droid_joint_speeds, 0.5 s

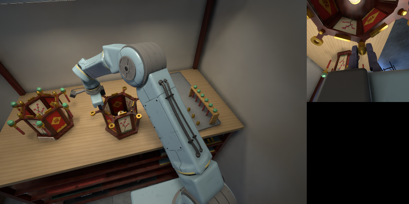R joints -19 42 19 82 -34 69 102, 569 295 216, 0 0 -100, -98 -18 0, 19. Torso joints 578. Base. Camera 18 164 747, 67 -18 -72, -25 -97 0

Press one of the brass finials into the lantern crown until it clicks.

[-0.01, 0.07, -0.02, 0.04, 0.02, -0.13, 0.06, 1.00, 0.000, 0.000, 0.000, 0.000]
